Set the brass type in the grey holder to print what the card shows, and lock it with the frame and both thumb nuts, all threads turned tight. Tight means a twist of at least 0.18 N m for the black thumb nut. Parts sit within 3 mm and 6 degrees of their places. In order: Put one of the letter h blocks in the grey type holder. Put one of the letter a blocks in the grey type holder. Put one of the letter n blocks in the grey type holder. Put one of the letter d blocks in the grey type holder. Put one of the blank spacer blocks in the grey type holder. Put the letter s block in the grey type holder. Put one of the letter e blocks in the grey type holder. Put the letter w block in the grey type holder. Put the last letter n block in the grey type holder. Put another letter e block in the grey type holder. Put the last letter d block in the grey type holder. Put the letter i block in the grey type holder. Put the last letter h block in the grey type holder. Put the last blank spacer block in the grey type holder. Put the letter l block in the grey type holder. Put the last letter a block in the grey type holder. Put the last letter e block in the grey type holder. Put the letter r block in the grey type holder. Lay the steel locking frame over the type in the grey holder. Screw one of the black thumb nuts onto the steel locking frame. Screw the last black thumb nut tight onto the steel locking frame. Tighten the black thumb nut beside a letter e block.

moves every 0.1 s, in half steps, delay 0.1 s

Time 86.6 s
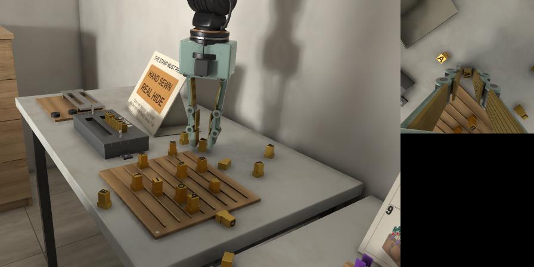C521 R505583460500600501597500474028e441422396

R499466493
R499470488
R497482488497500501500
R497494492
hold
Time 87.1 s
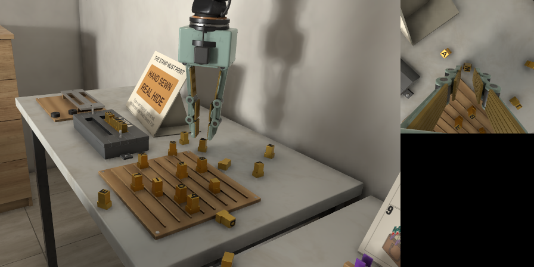C521 R505576458500600501597500474028e439416394

hold
R500500500
hold
R502502505
R505510513
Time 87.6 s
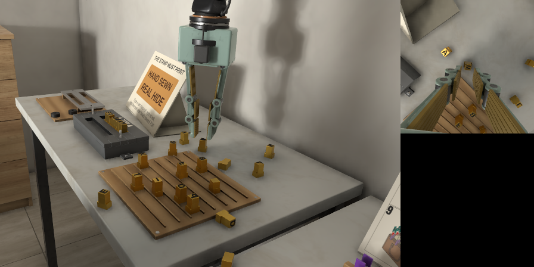C521 R504576458500600500597500474028e439417394

R504520515
R502530510
R500532504
R501524503
R500512500
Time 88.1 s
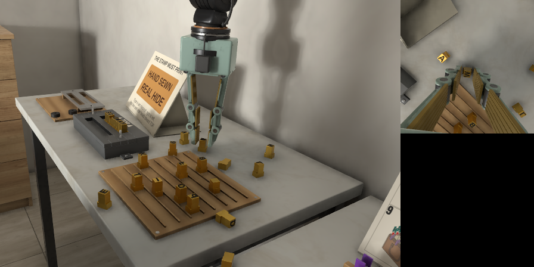C521 R505582461500600499597500474028e441422397

hold
hold
hold
R500500500500500500472
hold
hold
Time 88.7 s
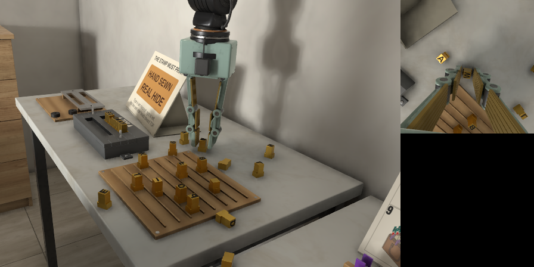C521 R505583461500600500597500474028e441423397

hold
hold
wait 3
R500486500
R500474500
R500470500
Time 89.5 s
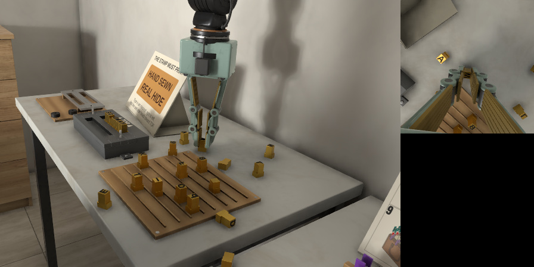C521 R505582461500600500597500474015e441422397

R500480500502500501500
R500504500
R500526500
R500532500
R500520500501500498500
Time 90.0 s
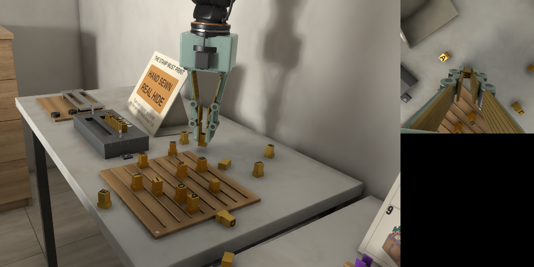C521 R505581461500600501597501474015e441421396

hold
hold
hold
R500502500499500502513
hold
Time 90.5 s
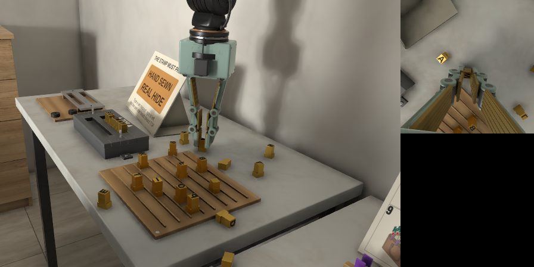C521 R505583461501600501597500474015e441422396

hold
hold
R500494500
R500484500
R499472497
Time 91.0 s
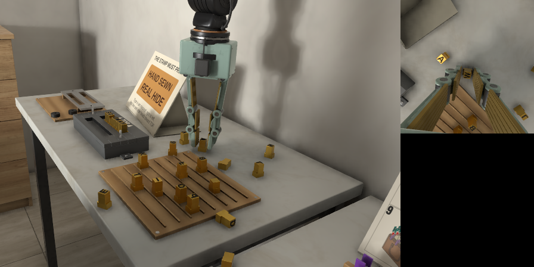C521 R505583461500600501597500474028e441422396

R499466493
R497470488
R497482488
R500494491497500501500
R500498496
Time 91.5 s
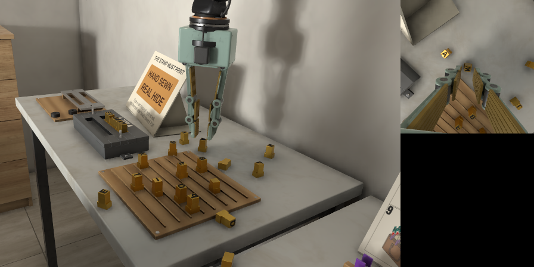C521 R504576459500600501597500474028e439416394

hold
hold
hold
R502506510
R505514518
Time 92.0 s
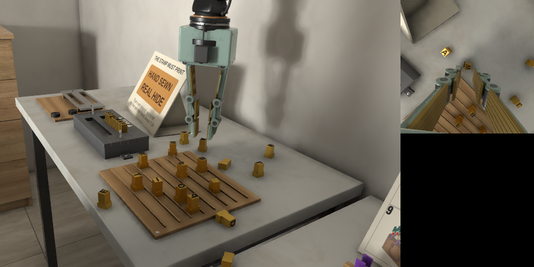C521 R504576458500600500597500474028e439417394

R504528517
R501534507
R501528503
R502518501
R500508500
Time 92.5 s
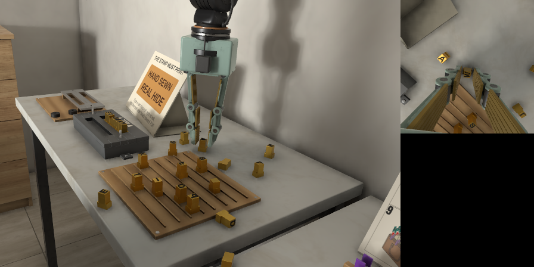C521 R505582461499600499597500474028e441423397

hold
hold
R500500500500500500472
hold
hold
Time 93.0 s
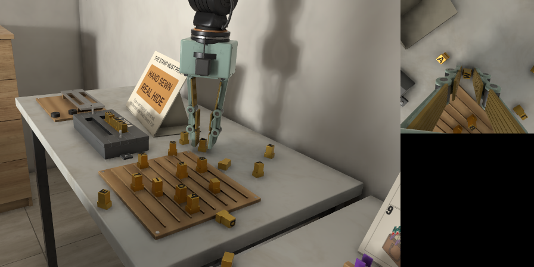C521 R505583461500600500597500474028e441423397

hold
hold
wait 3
R500486500
R500472500
R498468499
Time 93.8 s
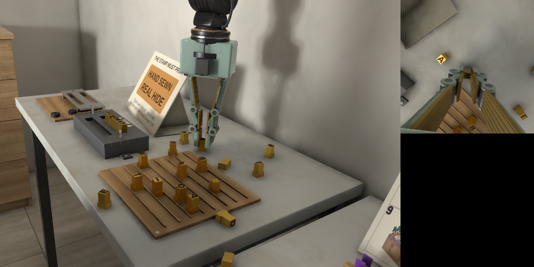C521 R505583461500600500597500474015e441422397

R500480500501500498500
R500506500
R500526500502500501500
R500532500
R500520500
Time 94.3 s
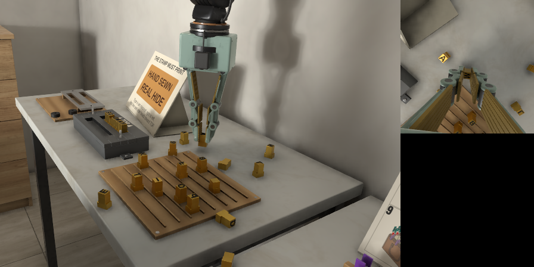C521 R505581461500600501597500474015e440421396

hold
hold
hold
R501502498500500500513
hold
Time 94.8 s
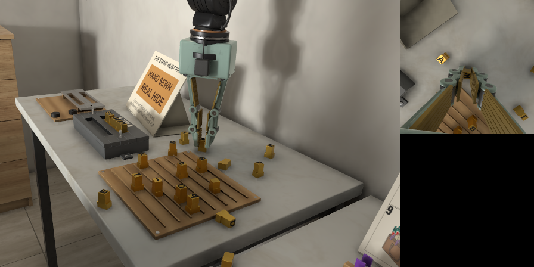C521 R505583461500600501597500474015e441422396

hold
hold
R500494500
R500482500
R499472497
